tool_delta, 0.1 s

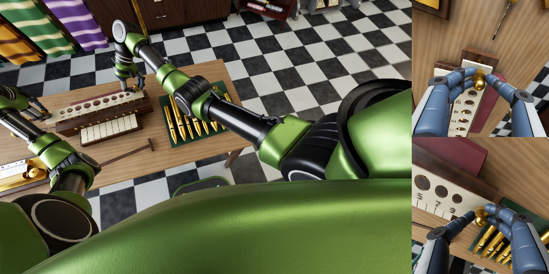R -325 600 484, -4 100 -1, 62 3 78, 15, tips 0 -17 145, 12 15 146, -12 16 146. L -701 601 351, 0 100 3, -52 -3 86, 15, tips 0 17 145, 12 -15 146, -12 -16 146. Base. Head -16 68. Camera 751, 0 93 37, 100 0 0

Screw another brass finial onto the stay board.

R501501499496497546485t500512496i500491497m500492497 L499500499504501546485t500491497i500508497m500509497 B500500500
